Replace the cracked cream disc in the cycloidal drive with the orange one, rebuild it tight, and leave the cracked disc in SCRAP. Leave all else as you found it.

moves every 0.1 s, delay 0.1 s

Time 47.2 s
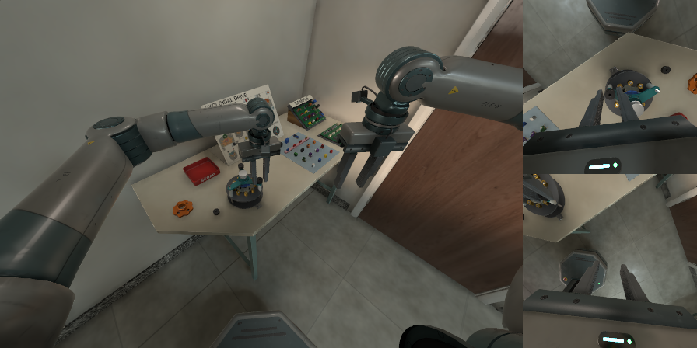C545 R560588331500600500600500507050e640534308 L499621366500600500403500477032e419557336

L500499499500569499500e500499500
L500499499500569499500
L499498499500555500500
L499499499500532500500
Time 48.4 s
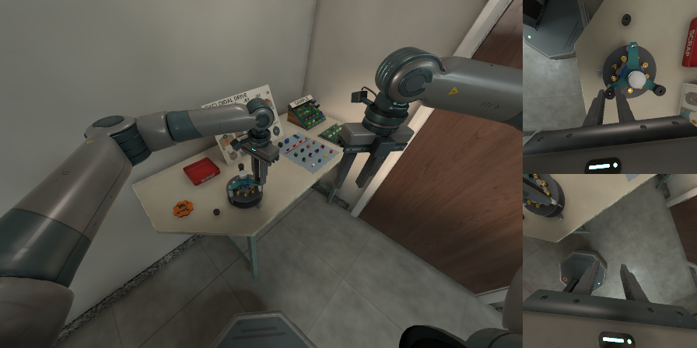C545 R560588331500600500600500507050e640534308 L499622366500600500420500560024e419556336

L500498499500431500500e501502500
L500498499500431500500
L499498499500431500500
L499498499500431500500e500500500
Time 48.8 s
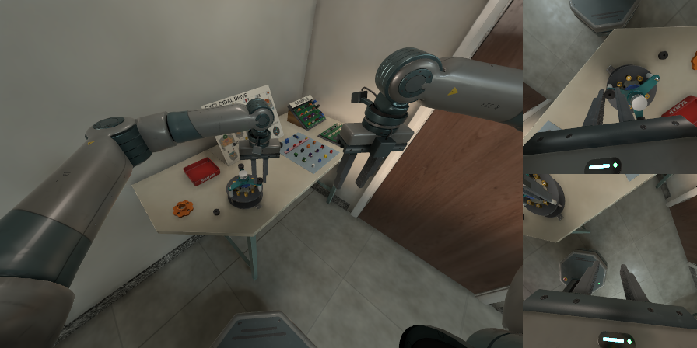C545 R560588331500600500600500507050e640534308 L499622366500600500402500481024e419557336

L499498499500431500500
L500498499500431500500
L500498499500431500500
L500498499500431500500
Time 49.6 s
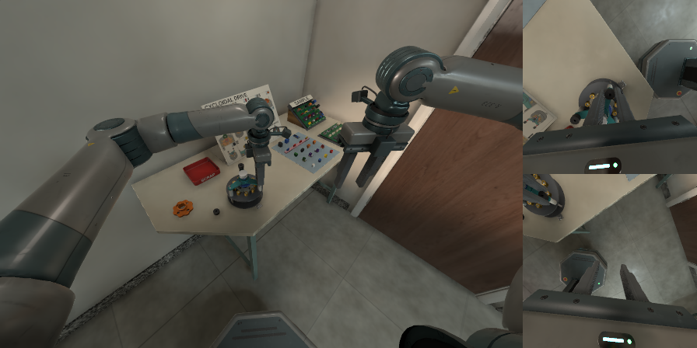C545 R560588331500600500600500507050e640534308 L499621366500600500522500402024e419558336

L500498499500431500500
L500498499500431500500e502503500
L500498499500431500500
L500498499500431500500
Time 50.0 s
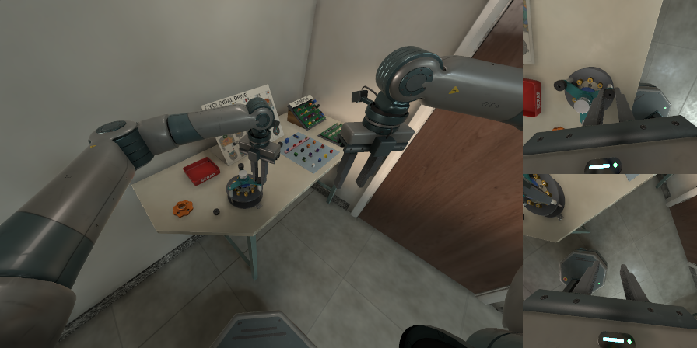C545 R560588331500600500600500507050e640534308 L499621366500600500592500462024e420559336

L500498499500430500500e501502500
L500498499500430500500
L500498499500431500500
L500498499500431500500
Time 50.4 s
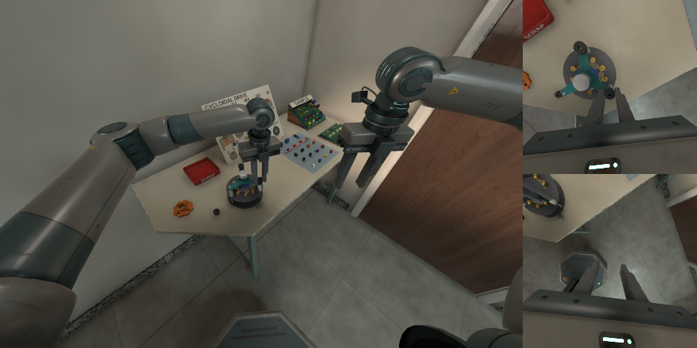C545 R560588331500600500600500507050e640534308 L499621366500600500589500545024e420560336

L500498499500434500500
L500498499500469500500e501500500
L500499499500515499510
L500499499500551499508
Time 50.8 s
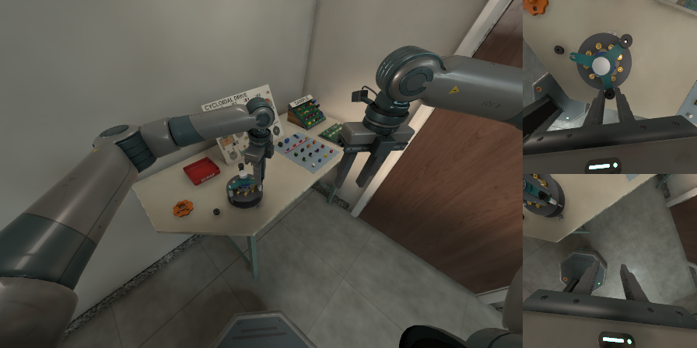C545 R560588331500600500600500507050e640534308 L499621366500600500536500593024e420562336

L499499498500566500500
L498499498500569500500
L498499499500570500500e502495501
L499499499500570500500
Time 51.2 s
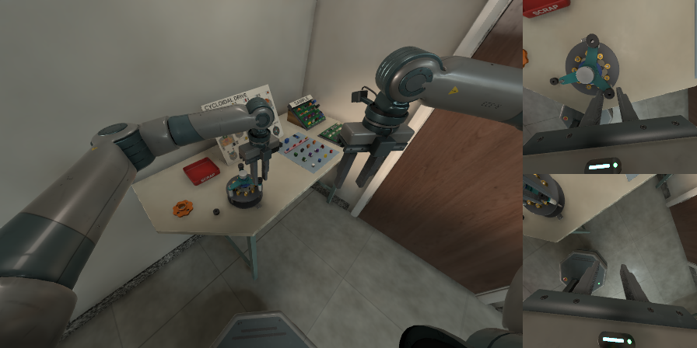C545 R560588331500600500600500507050e640534308 L499621366500600500587500548032e419561336

L499499499500569500500
L499499499500569500500
L499499499500569500500e500496500
L499499499501569500500
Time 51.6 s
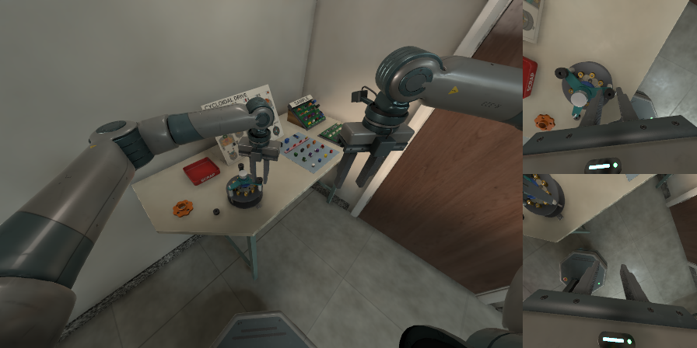C545 R560588331500600500600500507050e640534308 L499621366500600500594500466032e419559336

L499499499501569500500
L499499499500569500500
L499499499500570500500
L500499499500570500500e500496500
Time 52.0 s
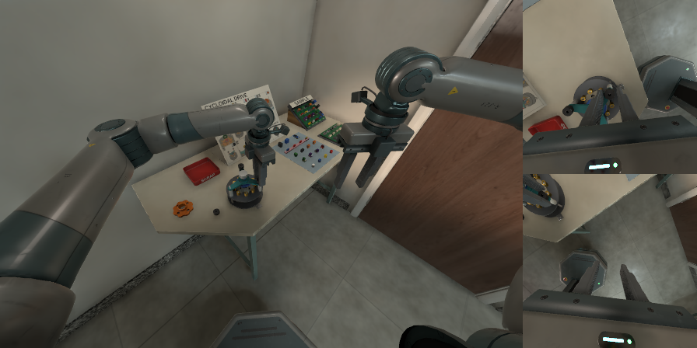C545 R560588331500600500600500507050e640534308 L499621366500600500536500407032e419558336

L500499499500569500500
L499498499500569500500
L499499499500569500500
L499499499500569499500
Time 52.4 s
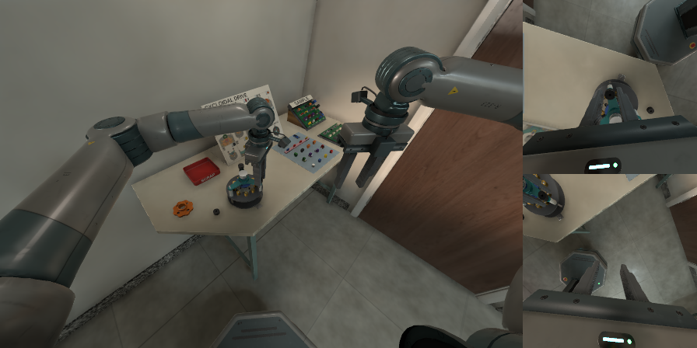C545 R560588331500600500600500507050e640534308 L499621366500600500453500412032e420557336

L499499499500569499500e500498500
L499499499500568500500
L499499499501550500500
L499499499501527500500
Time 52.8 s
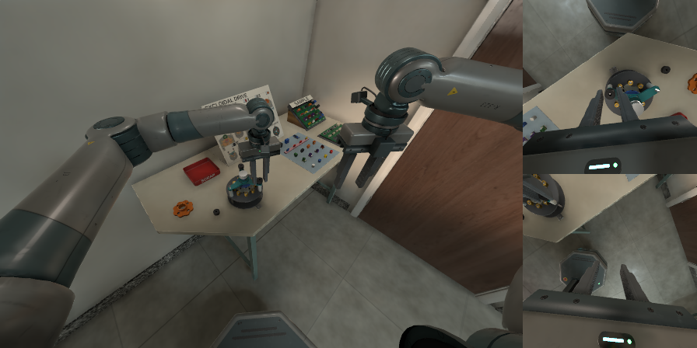C545 R560588331500600500600500507050e640534308 L499622366500600499406500467032e419557336

L499499499
hold
hold
L499499499500476500468
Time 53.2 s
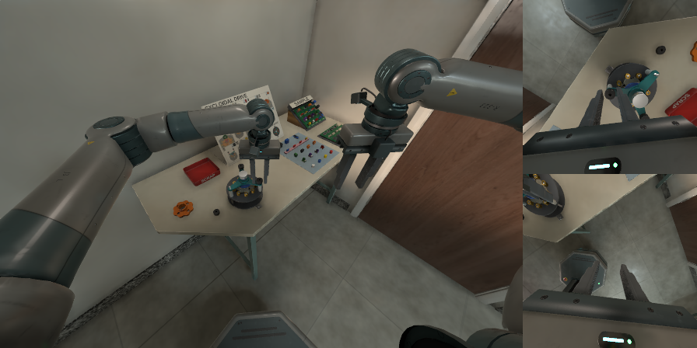C545 R560589331500600500600500507050e640535308 L499622366500600500400500501032e419557336

L499499499500453500500e500500500
L500499499500436500500
L500499499500432500500
L499499499500430500500
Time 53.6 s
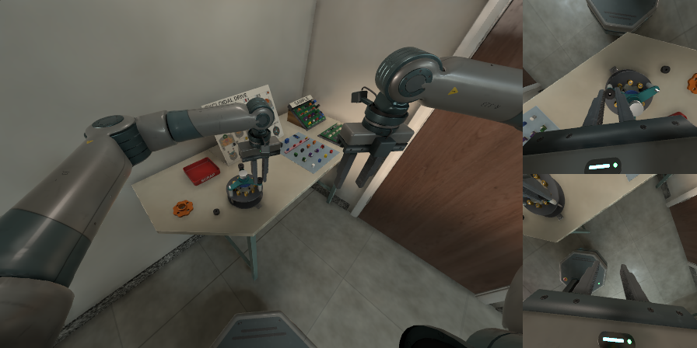C545 R560588331500600500600500507050e640534308 L499621366500600500410500457024e419556336

L499499499500430499500
L499499499500431500500e501502500
L499499499500431500500
L499499499500431500500
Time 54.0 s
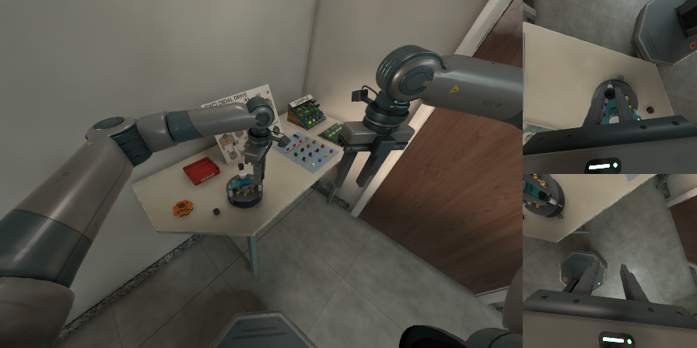C545 R560588331500600500600500507050e640534308 L499621366500600500473500404024e419557336

L499499499500430500500
L499499499500430500500e501503500
L499499498500431500500
L499499498500431500500
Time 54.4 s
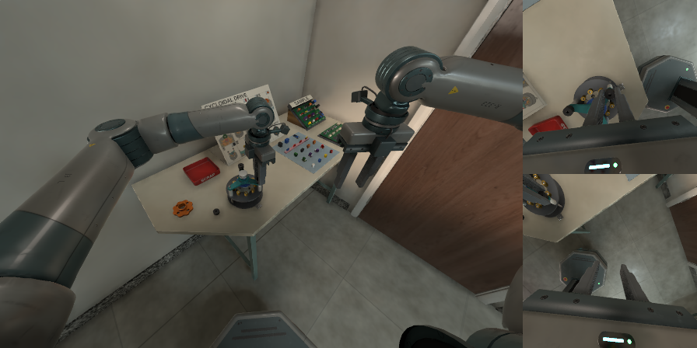C545 R560588331500600500600500507050e640534308 L499621366500600500555500417024e419558336

L499499498500431500500
L499498498500431500500e501502500
L500498498500431500500
L500498498500431500500
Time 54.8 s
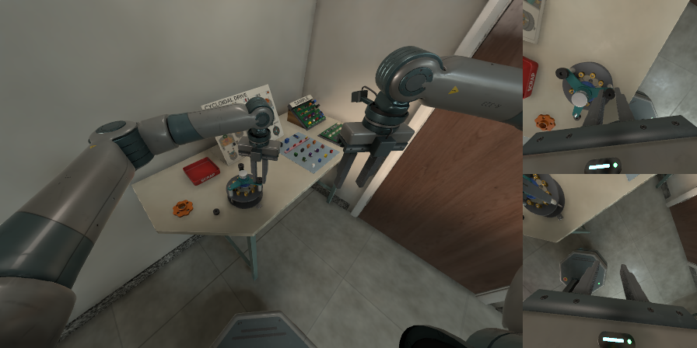C545 R560588331500600500600500507050e640534308 L499621366500600500599500486024e419559336

L500497498500430500500
L500497498500430500500e501501500
L500498499500431500500
L499498499500435500500
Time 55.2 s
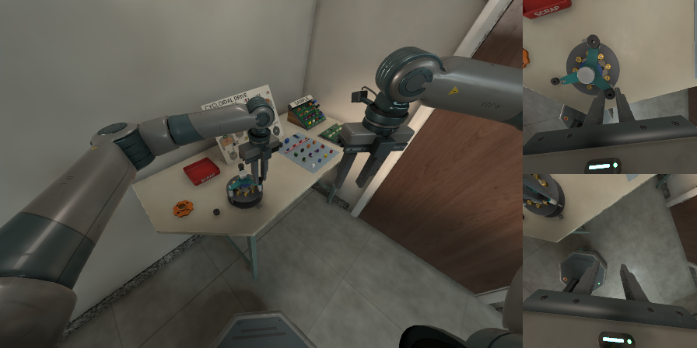C545 R560588331500600500600500507050e640534308 L499621366500600500575500566024e420560336

L500498499500455499500
L499498499500477499500
hold
hold
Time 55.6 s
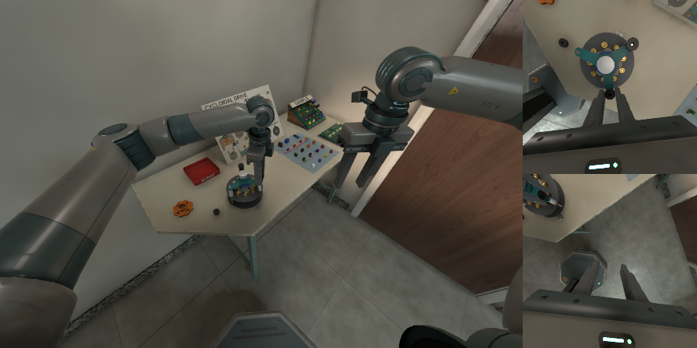C545 R560588331500600500600500507050e640534308 L499620366500600500524500597024e420561336

hold
L499493499
L499485498500503500500
L495478494500517500500
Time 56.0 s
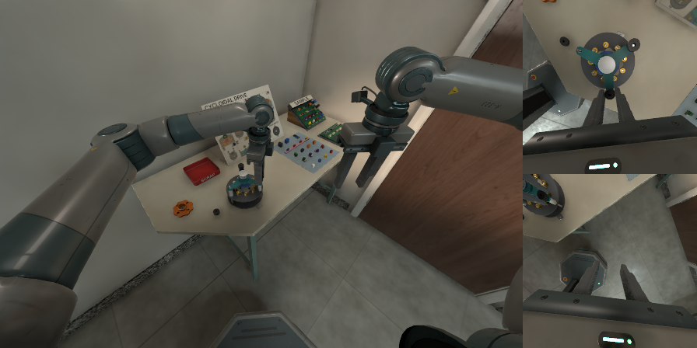C545 R560588331500600500600500507050e640534308 L499620366500600500523500597024e420561336

L490476489500535500500
L479481480500553500500
L470489471500564500500e467493492
L464501466500569500500
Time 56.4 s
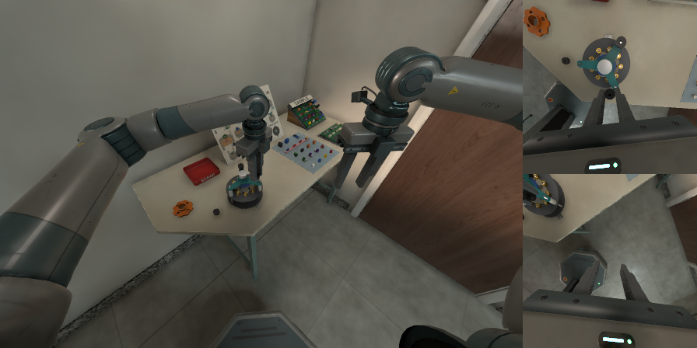C545 R560588331500600500600500507050e640534308 L495612361500600500564500577024e416557335

L463509464500571500500
L464518465499572501500
L466524466499572501500
L468530469499572501500
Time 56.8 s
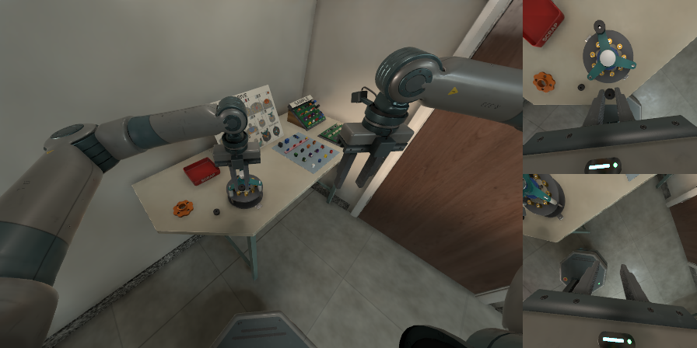C545 R560588331500600500600500507050e640534308 L482616350501600501600499500024e401559331

L471534472499572501500
L476538476500571500500e475518485
L480540480500569500500
L486540486500563500500
